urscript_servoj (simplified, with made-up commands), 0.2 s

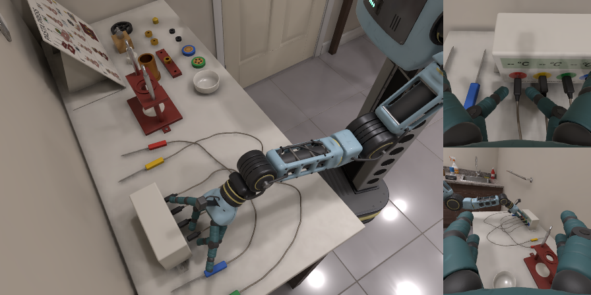R joints 43 38 -3 75 121 -92 18, 543 -239 347, 13 99 -7, 97 -11 20, 112, tips 19 -66 131, 19 66 131, -19 66 131, -19 -66 131. L joints 30 2 8 74 -11 -53 100, 698 348 61, 75 24 -62, 30 -95 0, 112, tips 19 92 115, 19 -92 115, -19 -20 130, -19 20 130. Torso joints 735. Base. Camera 647 591 757, -8 -55 -83, -97 22 -5
right: servoj([0.7573, 0.6670, -0.0568, 1.3111, 2.1057, -1.6076, 0.3103])
right: rq_move(0)
right: set_thumb([0.019, -0.066, 0.131])
right: set_index([0.019, 0.066, 0.131])
right: set_middle([-0.019, 0.066, 0.131])
right: set_ring([-0.019, -0.066, 0.131])
left: servoj([0.5247, 0.0365, 0.1482, 1.2973, -0.1922, -0.9215, 1.7534])
left: rq_move(0)
left: set_thumb([0.019, 0.092, 0.115])
left: set_index([0.019, -0.092, 0.115])
left: set_middle([-0.019, -0.020, 0.130])
left: set_ring([-0.019, 0.020, 0.130])
set_torso([0.735])
set_base([0.000, 0.000, 0.0000])

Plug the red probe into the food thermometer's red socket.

left: servoj([0.5127, 0.0342, 0.1483, 1.3116, -0.1925, -0.9236, 1.7534])
left: set_index([0.019, -0.092, 0.116])
set_base([0.000, 0.000, 0.0001])
